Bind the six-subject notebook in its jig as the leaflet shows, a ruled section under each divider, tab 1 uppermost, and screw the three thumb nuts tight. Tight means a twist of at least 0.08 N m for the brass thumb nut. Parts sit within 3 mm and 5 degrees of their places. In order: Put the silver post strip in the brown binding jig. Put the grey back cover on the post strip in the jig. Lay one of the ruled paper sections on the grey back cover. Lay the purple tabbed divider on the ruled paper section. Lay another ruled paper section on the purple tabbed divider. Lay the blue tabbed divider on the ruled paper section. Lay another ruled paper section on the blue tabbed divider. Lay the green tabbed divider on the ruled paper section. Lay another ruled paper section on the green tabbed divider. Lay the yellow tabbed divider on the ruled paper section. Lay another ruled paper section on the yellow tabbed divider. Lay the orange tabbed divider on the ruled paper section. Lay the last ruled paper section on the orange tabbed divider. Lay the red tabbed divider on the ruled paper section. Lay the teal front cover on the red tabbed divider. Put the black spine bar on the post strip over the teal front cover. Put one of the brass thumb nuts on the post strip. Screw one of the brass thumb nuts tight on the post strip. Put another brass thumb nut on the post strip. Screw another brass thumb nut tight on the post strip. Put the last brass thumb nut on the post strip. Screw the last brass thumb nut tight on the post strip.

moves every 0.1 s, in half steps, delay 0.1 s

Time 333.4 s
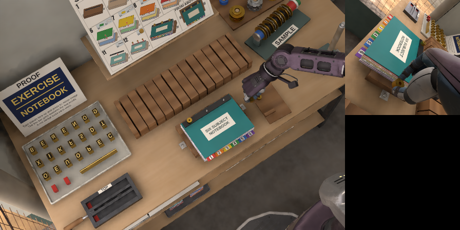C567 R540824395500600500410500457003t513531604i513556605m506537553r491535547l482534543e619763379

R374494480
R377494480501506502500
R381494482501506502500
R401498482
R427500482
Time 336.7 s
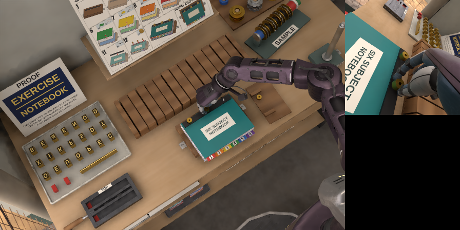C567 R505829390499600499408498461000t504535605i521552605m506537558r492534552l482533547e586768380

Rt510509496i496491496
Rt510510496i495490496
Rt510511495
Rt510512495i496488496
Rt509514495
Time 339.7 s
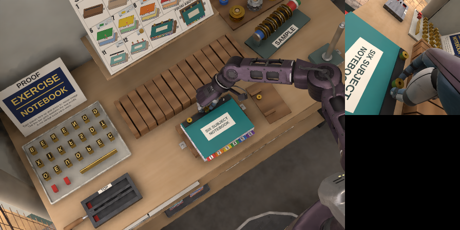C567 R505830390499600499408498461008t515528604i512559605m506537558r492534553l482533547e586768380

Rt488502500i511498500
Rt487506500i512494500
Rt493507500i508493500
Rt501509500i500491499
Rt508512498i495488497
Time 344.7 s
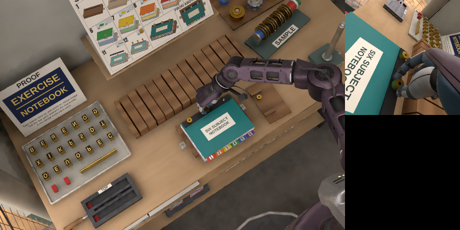C567 R505829390499600499408498461000t505534605i521552605m506537558r492534553l482533547e586768380

Rt511512495i495489496
hold
hold
Rt508514494
Rt503498499i498503500
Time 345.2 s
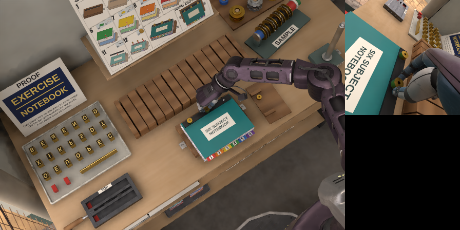C567 R505830390499600499408498461002t512531605i514554605m506537558r492534553l482533547e586768380

Rt503495499i498506500
Rt501496500i499505500
Rt495498500i504503500
Rt489502500i510498500
Rt486505500i512495500
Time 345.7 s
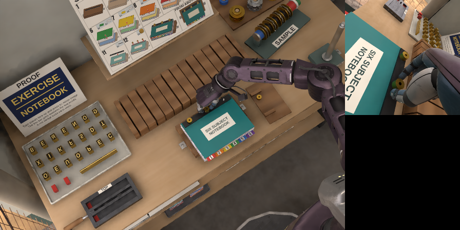C567 R505830390499600499408498461009t513526604i513560605m506537558r492534553l482533547e586768380

Rt491507500i509493500
Rt499509499i502492499
Rt507512499i496489498
Rt511513497i494488496
Rt511507499i495491498
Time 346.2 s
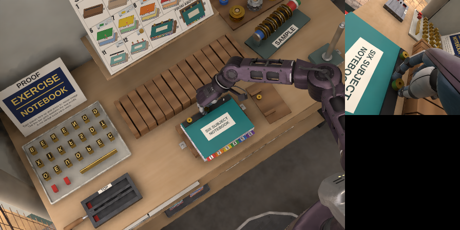C567 R505830390499600499408498461000t503536604i523551605m506537558r492534553l482533547e586768380

Rt511507498i496492497
Ri496491497
Rt510509497i495490496
Rt510510496
Rt510512495i495489496
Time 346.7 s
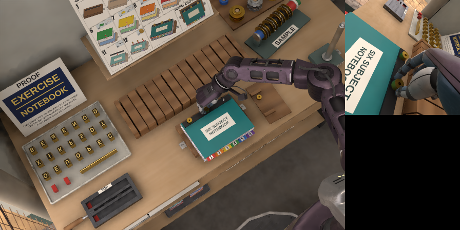C567 R505830390499600499408498461000t507532605i519553605m506537558r492534553l482533547e586768380

hold
Rt508514495
Rt507514494
Rt503499499i499501500
Rt503496499i499505500
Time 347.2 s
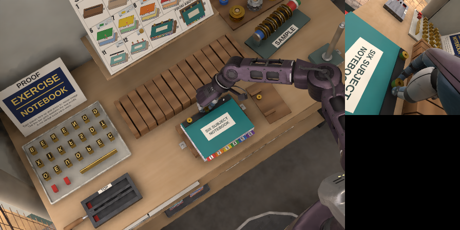C567 R505830390499600499408498461003t513531605i513555605m506537558r492534553l482533547e586768380

Rt502496500i499505500
Rt497497500i502503500
Rt490500500i507500500
Rt486504500i511496500
Rt488506500i511494500
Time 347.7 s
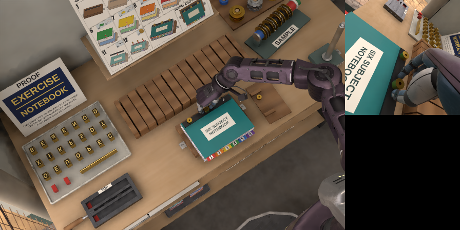C567 R505830390499600499408498461009t509527604i517559605m506537558r492534553l482533547e586768380

Rt496508500i505493499
Rt505511499i498490498
Rt510513497i494488496
Rt512508498i495491497
hold
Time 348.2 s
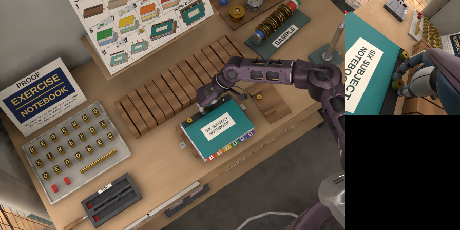C567 R505830390499600499408498461000t504535604i523551605m506537558r492534553l482533547e586768380

Rt510508498i496492497
Rt510509497i495491497
Rt510510496
Rt511511495i496490496
Ri496489496
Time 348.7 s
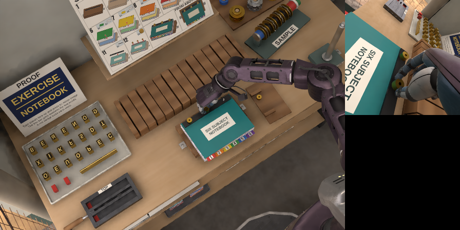C567 R505830390499600499408498461000t507532605i519553605m506537558r492534553l482533547e586768380

Rt510513495
Rt508514495
Rt503501500i498501500
Rt503498499i499503500
Rt502496499i499505500
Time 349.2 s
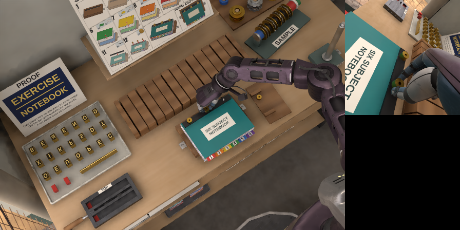C567 R505830390499600499408498461004t513530605i513555605m506537558r492534553l482533547e586768380

Rt499497499
Rt493498500i505502500
Rt488502500i511498500
Rt487506500i512495500
Rt492507500i507493500
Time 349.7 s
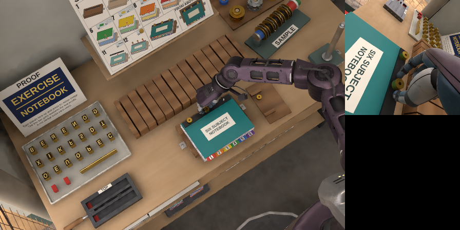C567 R505830390499600499408498461008t506527604i520559605m506537558r492534553l482533547e586768380

Rt501510500i501491499
Rt508512498i495488497
Rt511513497i494488496
Rt511508498i495491497
Ri496492497
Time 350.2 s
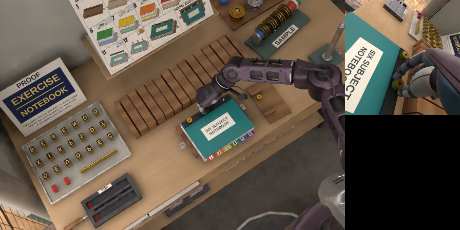C567 R505830390499600499408498461000t504535604i522552605m506537558r492534553l482533547e586768380

Rt510509498
Rt511510496i496491496
Ri496490496
Rt511511495i495489496
Rt510513495
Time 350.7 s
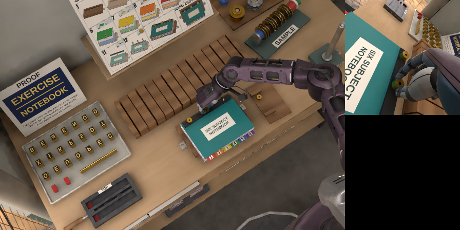C567 R505830390499600499408498461001t507532604i518554605m506537558r492534553l482533547e586768380

hold
Rt508514494
Rt504499499i499502500
Rt503496499i499505500
Rt501496500i499505500
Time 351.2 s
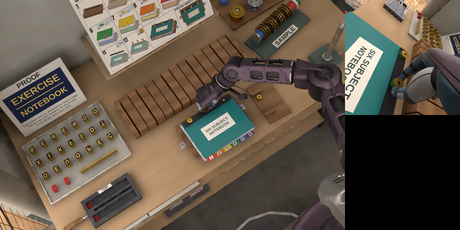C567 R505830390499600499408498461003t514530604i513555605m506537558r492534553l482533547e586768380

Rt496498500i503503500
Rt490501500i509500500
Rt487504500i512496500
Rt490507500i510494500
Rt497508500i503492499
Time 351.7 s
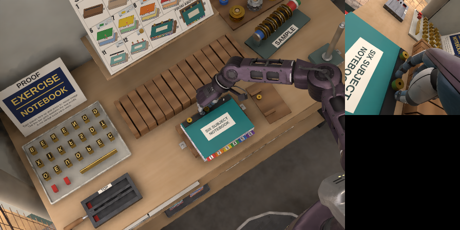C567 R505830390499600499408498461007t506528604i521559605m506537558r492534553l482533547e586768380

Rt506511499i497489498
Rt510513497i494487496
Rt511508499i495491498
Ri495492497
Rt511507498
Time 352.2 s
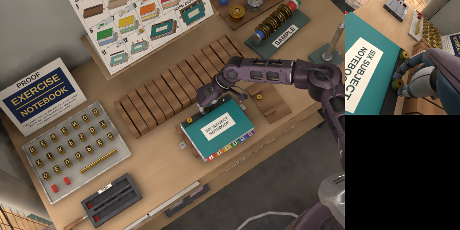C567 R505830390499600499408498461000t504535605i522551605m506537558r492534553l482533547e586768380

R500500497t510509496i495491496
Rt510511495
Rt510512495i496489496
Ri496488496
Rt508513495
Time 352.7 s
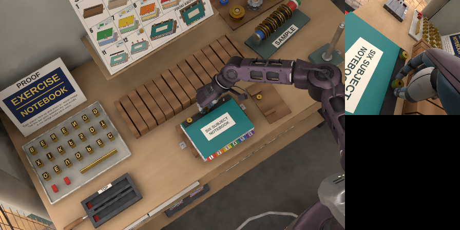C567 R505830390499600499408498461002t510531605i517554605m506537558r492534553l482533547e586768380

Rt507514494
Rt503500499i499501500
Rt502497499i499504500
Rt501496500i499505500
Rt498497500i501504500
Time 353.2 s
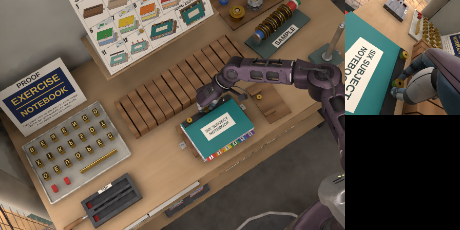C567 R505830390499600499408498461006t515529604i512557605m506537558r492534553l482533547e586768380

Rt492499500i507501500
Rt487503500i511497500
Rt488506500i512494500
Rt494507500i506493500
Rt503510499i500491498
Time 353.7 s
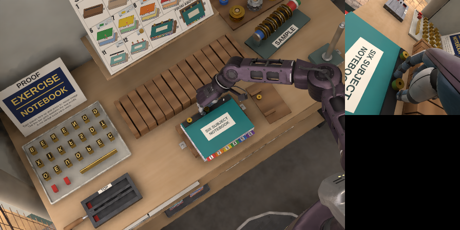C567 R505830390499600499408498461004t501530605i524556605m506537558r492534553l482533547e586768380

Rt509513498i494488497
Rt510512497i494488496
Rt510507499i495492498
Rt510508498i496492497
Rt511508497
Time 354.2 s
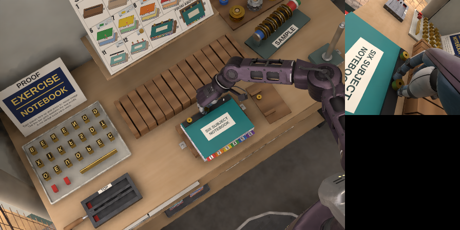C567 R505830390499600499408498461000t504534605i521552605m506537558r492534553l482533547e586768380

Rt511510496i496491496
Rt511511495i496490496
Ri495489496
Rt510513495
hold
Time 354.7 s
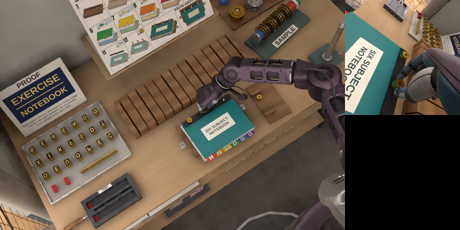C567 R505830390499600499408498461002t510531605i515555605m506537558r492534553l482533547e586768380

hold
Rt502499499i499503500
Rt502496499i499505500
Rt500496499
Rt494498500i504502500
